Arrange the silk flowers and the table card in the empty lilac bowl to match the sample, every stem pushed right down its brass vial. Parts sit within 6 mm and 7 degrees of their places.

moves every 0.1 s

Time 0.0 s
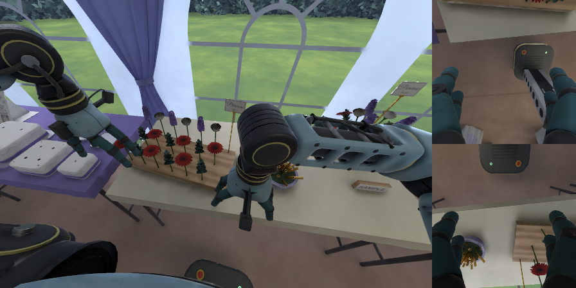C546 R517586286500600500403500525112t519434631i519566631m481566631r481434631e592545280 L432568310500600500597500475112t519566631i519434631m481434631r481566631e383522252

R501500499t500501500i500499500m500499500r500501500 L501499498t500499500i500501500m500501500r500499500
R502501500500501502500t500512500i500488500m500488500r500512500 L500500497499499499500t500488500i500512500m500512500r500488500
R504504503500503504500 L500501494496497498500m500512500
R506507508501507508500t500511499i500489499m500489499r500511499 L500503490492493497500t500489500i500511500m500511500r500489500
R510511513501510513500t500511499i500490499m500490499r500510499 L500505485488490495500t500489500i500511500m500511500r500489500
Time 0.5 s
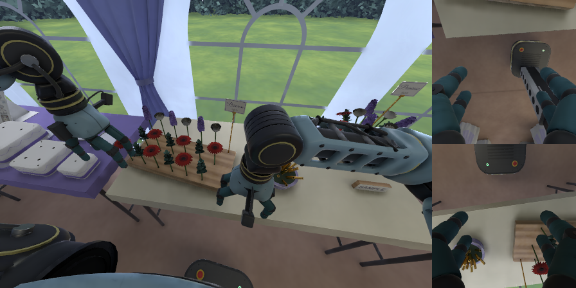C546 R518587287497600500404497527092t519446631i519554631m481554631r481446631e594546278 L432569309502600497598497478093t519554631i519445631m481445631r481555631e383522252

R512513517501513517500t500512500i500489500m500489500r500511500 L501507481484487493500t500489500i500511500m500511500r500489500
R513514519500515519500t500513500i500488500m500488500r500512500 L501508479482486492500t500489500i500511500m500511500r500489500
R513514519500515520500t500513500i500488500m500488500r500512500 L502509478481485492500t500489500i500511500m500511500r500489500
R513514519499515520500t500512500i500488500m500488500r500512500 L503509478480485492500t500489500i500511500m500511500r500489500
R513513518499515521500t500512500i500488500m500488500r500512500 L504509479480486492500t500489500i500511500m500511500r500489500
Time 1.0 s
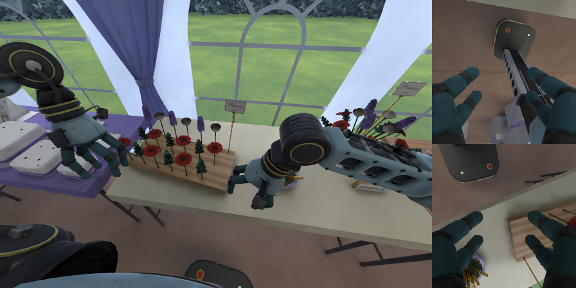C546 R521593294472596503414474545056t519466631i519538631m481538631r481462631e607556268 L433572301515596475599484499060t519537631i519461632m481461632r481539632e382522251

R513512519500516521500t500512500i500488500m500488500r500512500 L505509480479486492500t500488500i500512500m500512500r500488500
R513512518500516520500t500512500i500488500m500488500r500512500 L506508481479486492500t500488500i500512500m500512500r500488500
R513512518500516520500t500511500i500488500m500488500r500512500 L506508482479486492500t500487500i500512500m500512500r500488500
R513513517500516520500t500505500i500488500m500488500r500512500 L507507483479487492500t500494499i500513499m500513499r500487499
R513513517501517520500t500504500i500494500m500494500r500506500 L507507483479487493500t500494499i500506499m500506499r500494499
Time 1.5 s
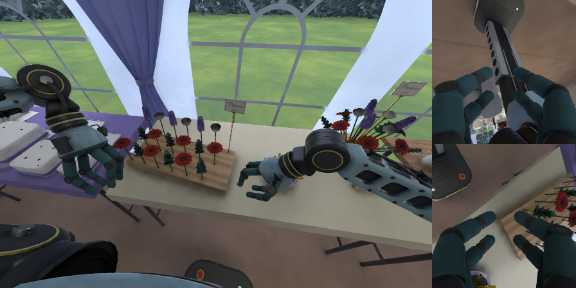C546 R526598303446583512439452563021t519482631i519519631m481519631r481481631e617564254 L435576293534581452594476526023t519519631i519480631m481480631r481520631e382522251

R513513516501517519500t500501500i500499500m500499500r500501500 L508507484479487493500t500497500i500506500m500506500r500494500
R514513516501517519500t500508497i500490496m500490496r500510496 L509506485478487493500t500495499i500507498m500507498r500493498
R513514515501517519500t500501499i500497499m500497499r500503499 L509506486478487493500t500486494i500521491m500521491r500479491
R513515514502518519500t500505498i500490497m500490497r500510497 L509505488478488493500t500495498i500508497m500508497r500492497
R513515513502518518500t500497502i500502502m500502502r500498502 L509505489478488493500t500504502i500495502m500495502r500505502
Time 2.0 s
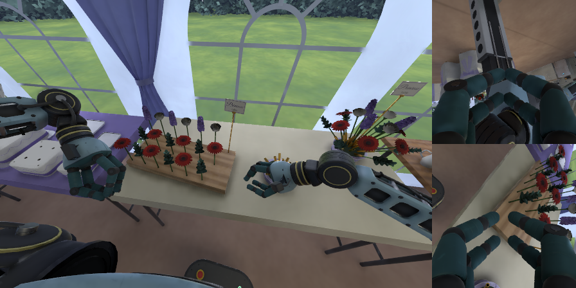C546 R530603310431567527470439573008t519488629i519512629m481512629r481488629e622569241 L439578287551560438585479549000t519509628i519493627m481493627r481507627e382523254

R513515512502518518500 L510504489478488493500
R513514511502518518500r500495502 L510504490478488493500m500493503r500507503
R513514509502519518500 L510503491478488493500
R512514508502519518500t500499500 L510503493478489493500
R511514506502519518500i500501500m500501500 L510503494478489493500
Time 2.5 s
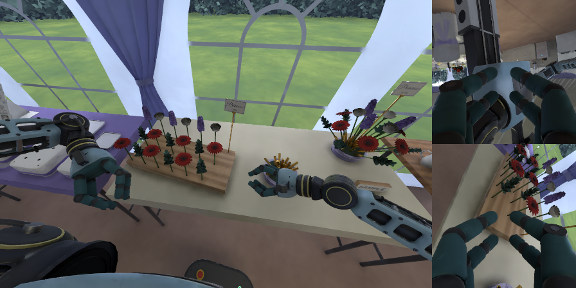C546 R535609315426548547505434575015t519484631i519515631m481515631r481484631e624572231 L443579284566534433574489567016t519516631i519484631m481484631r481516631e381526257

R511514505502519517500e501503484 L509503495477489493500
R511513504502519517500 L509503495477489493500
R511512503502519517500 L509503496477490493500
R511512501502519518500 L510503497477490494500
R511512500501519518500 L510503498477490493500
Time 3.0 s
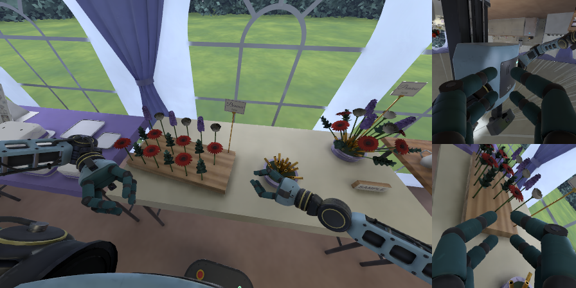C546 R539614317431529567539437568016t519484631i519516631m481516631r481484631e624574225 L447580283577506437563506577016t519516631i519484631m481484631r481516631e380530261

R511511499502519517500 L510503499477490493500
R512510499502519516500 L510503500477491493500
R512510498502520516500 L509503501477491493500
R512510498502520516500 L509504502477491493500
R511509497502520516500 L509504502477491493500
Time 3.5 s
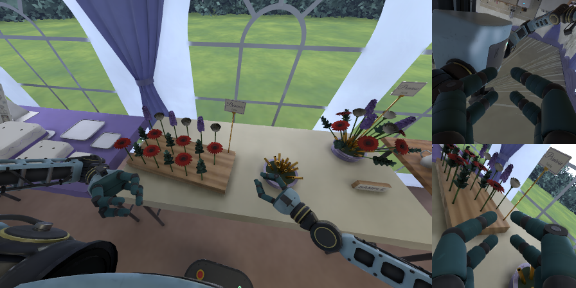C546 R544617317446513583568448552016t519484631i519516631m481516631r481484631e622578222 L451581284584479449554525580016t519516631i519484631m481484631r481516631e379537264

R511508497502520516500 L509504503476492493500
R511508496501520516500 L509504503476492493500
R509506496501517513500 L508504503481493494500
R506504497 L505503502488496496500
hold
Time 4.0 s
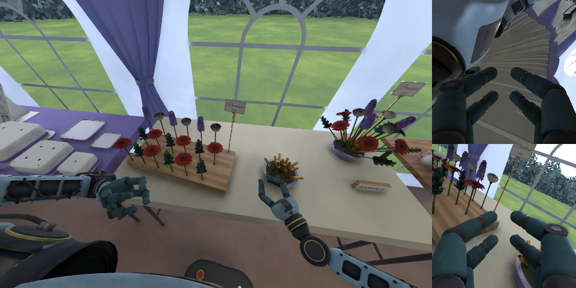C546 R548620317465504593586461534016t519484631i519516631m481516631r481484631e619584220 L454582286585461465550542576016t519516631i519484631m481484631r481516631e379543267

L501500499
hold
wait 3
L500499498
R500499498
hold
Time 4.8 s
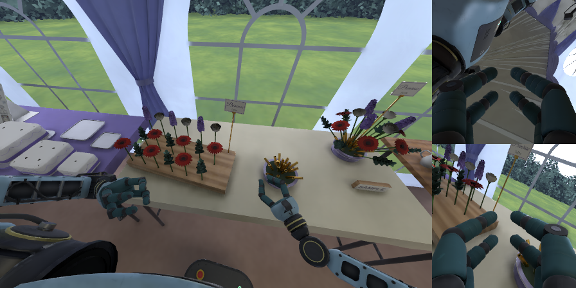C546 R548620317465504594586462533016t519484631i519516631m481516631r481484631e619585220 L454582286585460465550542575016t519516631i519484631m481484631r481516631e379543267

L501499498
hold
hold
hold
R503502498501506505500 L503502501493497498500
R507504497501513510500 L505503503486495495500
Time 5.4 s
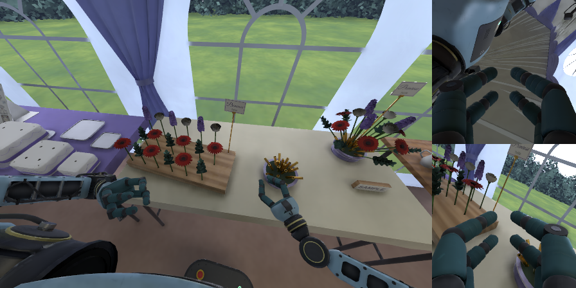C546 R548620317466503594587462532016t519484631i519516631m481516631r481484631e619585220 L454582286585460466550543575016t519516631i519484631m481484631r481516631e379543267

R509506496501518513500 L507505505480493493500
R510507495501520514500 L508506506477493492500
R510507495501521515500 L509507506476493491500
R510507495501522515500 L509507507476493491500
R509507494501522515500 L509507507476494491500
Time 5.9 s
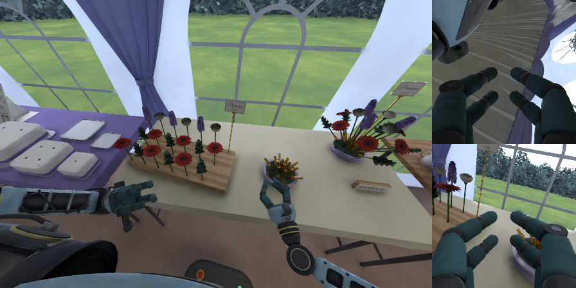C546 R552622316489498599597478511016t519484631i519516631m481516631r481484631e613593219 L457583289582445486549557566016t519516631i519484631m481484631r481516631e379552268

R508507493501522514500 L509507508476494491500
R507506493501522514500 L509508508476494491500
R507505492501522514500 L509509509476494491500
R506505492501521514500 L510509509476494491500
R505504491501520513500 L510510509476494491500
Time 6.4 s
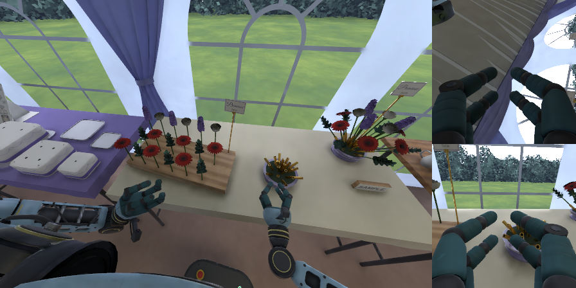C546 R556625313521498598598499479016t519484631i519516631m481516631r481484631e604603218 L461587293574434515553571547016t519516631i519484631m481484631r481516631e380560268

R504503492501516511500 L510510509476495491500
R503501494501512508500 L510511510476495491500
L510511510476495491500
L510512511476495491500
L511513510477496490500
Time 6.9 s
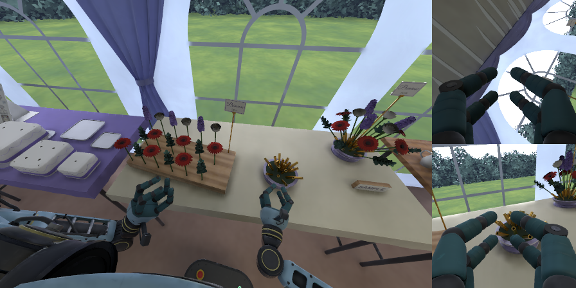C546 R557625311537500593593510464016t519484631i519516631m481516631r481484631e598608217 L464591299563435542560576526016t519516631i519484631m481484631r481516631e381569267

L511513510477496490500
L511514510476496490500
L511514511476496490500
L512515510476497490500
L513516510476497490500
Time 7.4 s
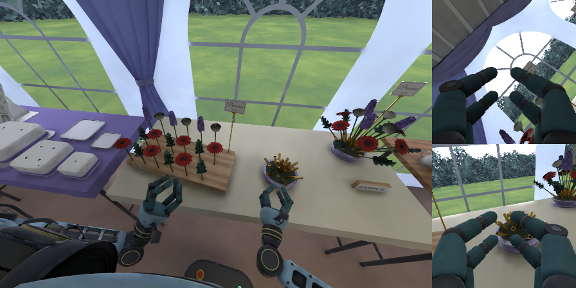C546 R557625311537500593593510463016t519484631i519516631m481516631r481484631e598608217 L468596303553443563569572508016t519516631i519484631m481484631r481516631e383577266

L513517510476497490500
L514517510476497490500
L514518510476498490500
L515518510476498489500
L516519510476498489500
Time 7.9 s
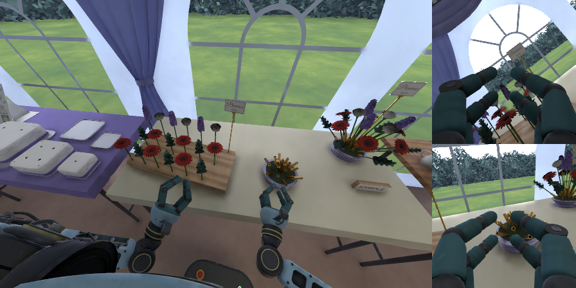C546 R557625311537500593593510463016t519484631i519516631m481516631r481484631e598608217 L474604309542462582579559487016t519516631i519484631m481484631r481516631e386584264

L516520509476498489500
L517521509476499489500
L518521509476499489500
L519522510476498489500
R500500499 L520522510476498489500
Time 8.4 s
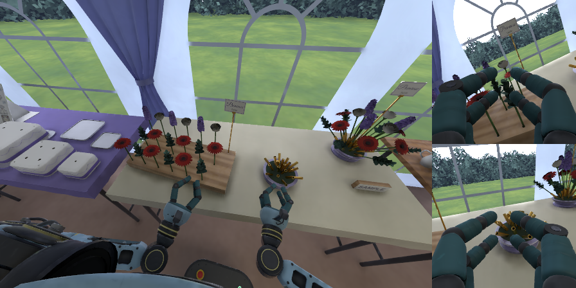C546 R557625311537500593593510463016t519484631i519516631m481516631r481484631e598608217 L480613313536484592588539473016t519516631i519484631m481484631r481516631e391591263

L520523511476498489500
L521524511476498489500
L521524512477498489500
L521524511478497490500
L518519509482498492500
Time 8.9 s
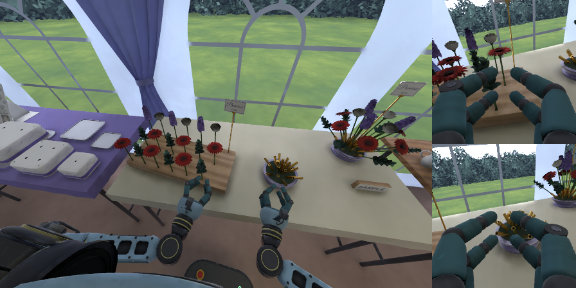C546 R557625311537500593593510463016t519484631i519516631m481516631r481484631e598608217 L488623318532509594593516467016t519516631i519484631m481484631r481516631e397598263

L513514507486498494500
L508508504e506505505
hold
hold
L500500499
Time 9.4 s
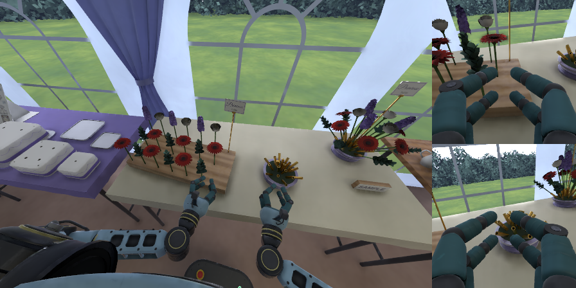C546 R557625311537500593593510463016t519484631i519516631m481516631r481484631e598608217 L492627320531519593594507467016t519516631i519484631m481484631r481516631e400601264

hold
hold
hold
hold
L499500500
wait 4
B499505501
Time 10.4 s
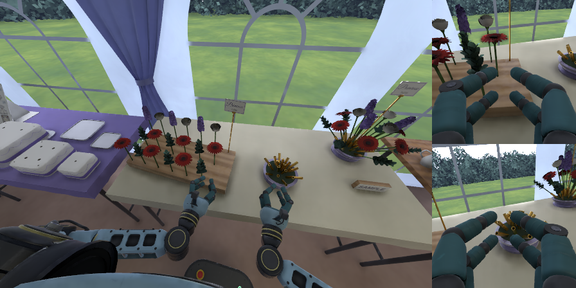C546 R557625311537500593593510463016t519484631i519516631m481516631r481484631e598608217 L491627321531519593594507467016t519516631i519484631m481484631r481516631e400601264

B498513501
B497522502
B496531503
B494540505
B493548506
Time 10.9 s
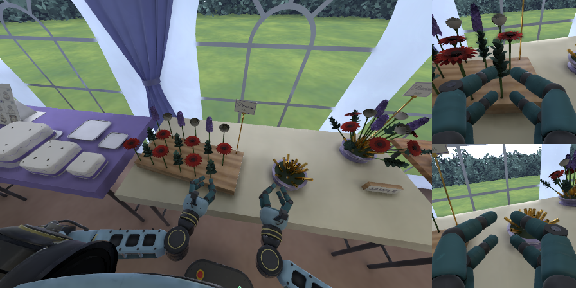C546 R557625311537500593593510464016t519484631i519516631m481516631r481484631e596608217 L491627321531519593594507467016t519516631i519484631m481484631r481516631e399601264

B492554506
B491558506
B491562507
B491566508
B490568508
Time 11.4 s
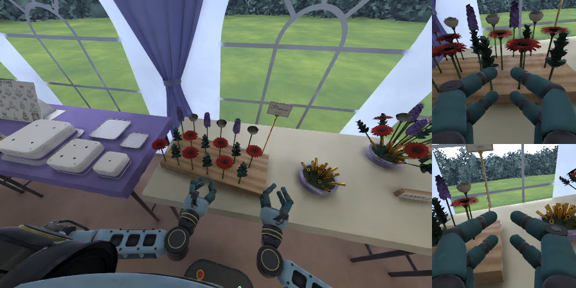C546 R557625311537500593593510463016t519484631i519516631m481516631r481484631e597608217 L491627321531519593594507467016t519516631i519484631m481484631r481516631e399601265

B490567507
B490566507
B491564507
B491560507
B492555506
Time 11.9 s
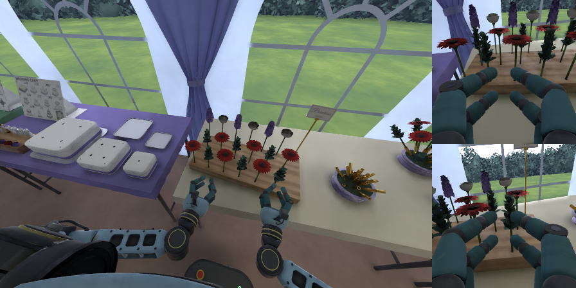C546 R557625311537500593593510463016t519484631i519516631m481516631r481484631e598608217 L492627321531519593594507467016t519516631i519484631m481484631r481516631e400601264

B493549506
B494542505
B495534504
B496525502
B498516502
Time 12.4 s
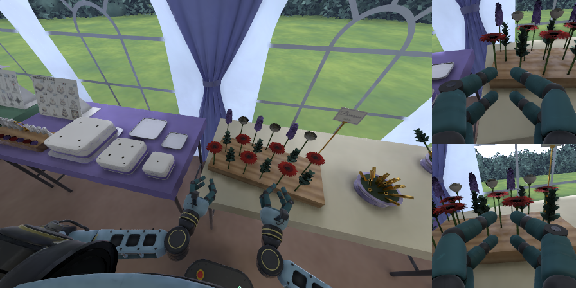C546 R558625311537500593593509463016t519484631i519516631m481516631r481484631e599608217 L492628320531519593594507467016t519516631i519484631m481484631r481516631e401601264

B499507501
hold
hold
hold
hold
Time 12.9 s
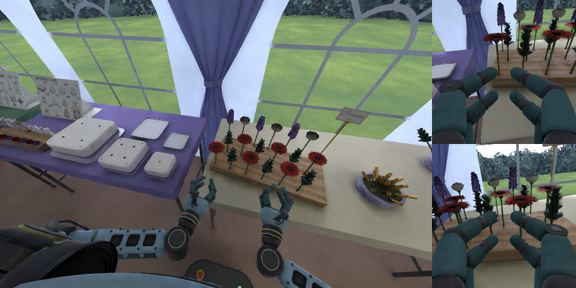C546 R557625311537500593593510463016t519484631i519516631m481516631r481484631e597608217 L491627321531519593594507467016t519516631i519484631m481484631r481516631e399601264

hold
R498506505 L504504505501500499500
R497513512499500499500 L512509511502501499500
R495526523498500498500 L522517522504501497500
R492536533497500497500 L530524532505502497500
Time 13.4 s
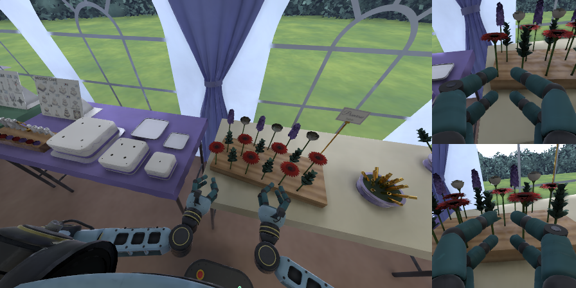C546 R556629315537500593593509463016t519484631i519516631m481516631r481484631e595609219 L494630324532517593594506467016t519516631i519484631m481484631r481516631e403603265

R491543538496500496500 L536529539506503496500
R490544539496500497500 L539531541506503495500
R492536532497500497500 L540531541506503495500
R494526523497500498500 L538529538506503495500e547513520
R496515513498500499500 L531524531505503496500
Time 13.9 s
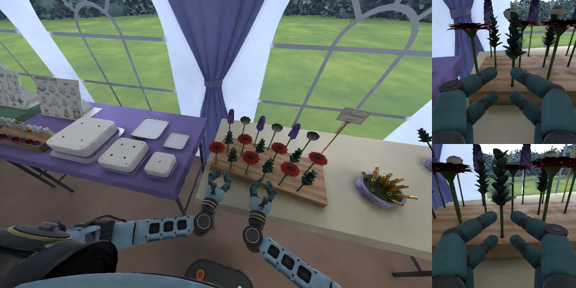C546 R553644328538501593593503462016t519484631i519516631m481516631r481484631e584614229 L509641339535506593593503465016t519516631i519484631m481484631r481516631e420611270

L522517522
L513510512
L506504505
L502501501500501500500
hold
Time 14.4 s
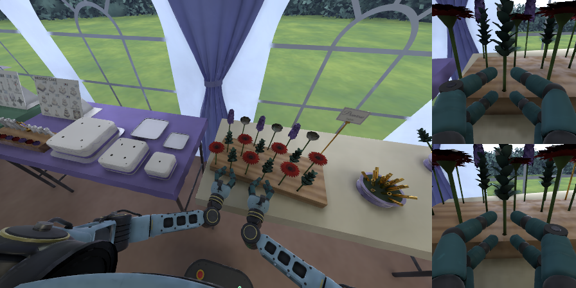C546 R553646330538502593593502462016t519484631i519516631m481516631r481484631e582615230 L515646345537502593593502463016t519516631i519484631m481484631r481516631e428613274

hold
hold
R503500505 L502500505
R506500510e502498509 L505500511
R508500516 L508501517
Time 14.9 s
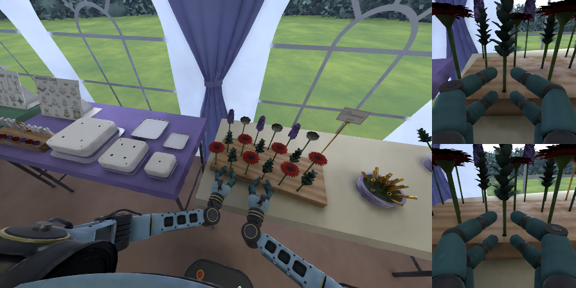C546 R553646331538502593593502462016t519484631i519516631m481516631r481484631e583615231 L516646347538502593593503462016t519516631i519484631m481484631r481516631e429613275

R509500520 L509501520
R509500520 L509500520
R508500518 L507500518
R506500514 L506499514
R504499510 L504500509
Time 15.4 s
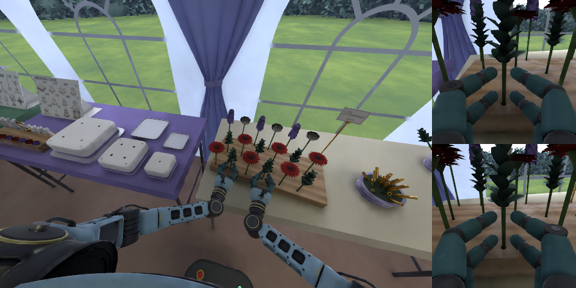C546 R557646339538502593593502462016t519484631i519516631m481516631r481484631e582614235 L519646354538502593593503462016t519516631i519484631m481484631r481516631e434612278

L502500505
R501500502 L501499502
hold
hold
hold
Rt500505500i500494500m500494500r500506500 Lt500495500i500504500m500505500r500495500
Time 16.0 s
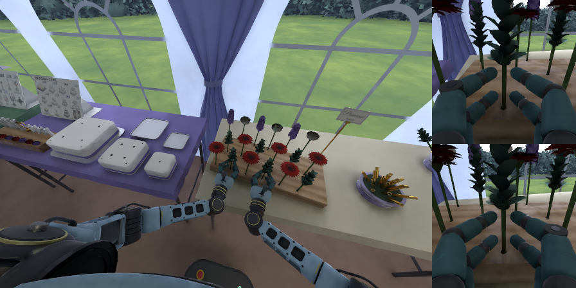C546 R557647340538503593593502462016t519484631i519516631m481516631r481484631e582614236 L519646356538502593593503462016t519515631i519484631m481484631r481516631e435612278

hold
Rt500505500i500494500m500494500r500506500 Lt500495500i500504500
Rt500506500i500494500m500494500r500506500 Lt500495500i500504500m500505500r500495500
Rt500505500i500494500m500494500r500506500 Lt500495500i500504500m500505500r500495500
Rt500501499i500497499m500497499r500503499 Lt500495500i500504500m500502500
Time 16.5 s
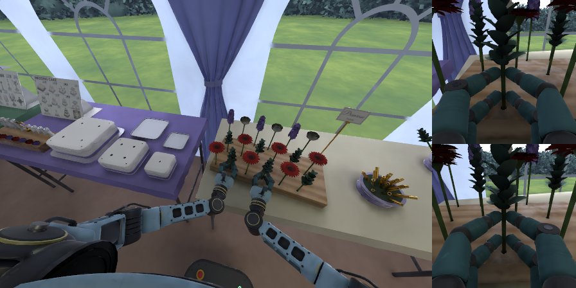C546 R557647340538503593593502462003t519491632i519509632m481509632r481490632e582614236 L519646356538502593593503462004t519508632i519489631m481490632r481509631e435612278

Rt500503498i500494497m500494497r500506497 Lt500498499i500503499m500503499r500497499
Lt500497498i500505498m500506497r500495498
hold
Lr500496498
Lm500505498
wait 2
R500495499 L500495499
